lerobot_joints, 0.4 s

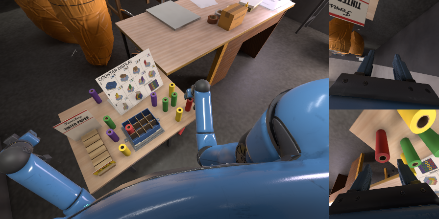R joints 18 6 106 2 -87 -5, 532 -358 1030, 40 -10 -91, 23 97 -1, 63. L joints 32 -3 133 0 -78 0, 474 458 1189, 68 41 -60, -52 86 0, 47. Torso joints 845. Base. Camera 94 -23 1755, 48 -17 -86, -34 -94 0
{"right_j1.pos": 18.4, "right_j2.pos": 5.6, "right_j3.pos": 105.9, "right_j4.pos": 1.8, "right_j5.pos": -86.9, "right_j6.pos": -5.2, "right_grip.pos": 67, "left_j1.pos": 31.8, "left_j2.pos": -2.8, "left_j3.pos": 133.4, "left_j4.pos": 0.5, "left_j5.pos": -77.7, "left_j6.pos": -0.5, "left_grip.pos": 50, "t1.pos": 845.3, "forward.pos": 0.0, "left.pos": 0.0, "turn_left.pos": 0.0}

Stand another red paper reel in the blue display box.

{"right_j1.pos": 18.8, "right_j2.pos": 4.3, "right_j3.pos": 99.8, "right_j4.pos": 2.2, "right_j5.pos": -80.2, "right_j6.pos": -5.8, "right_grip.pos": 67, "left_j1.pos": 31.8, "left_j2.pos": -2.8, "left_j3.pos": 133.4, "left_j4.pos": 0.5, "left_j5.pos": -77.6, "left_j6.pos": -0.5, "left_grip.pos": 50, "t1.pos": 845.3, "forward.pos": 0.1, "left.pos": -0.1, "turn_left.pos": 0.0}
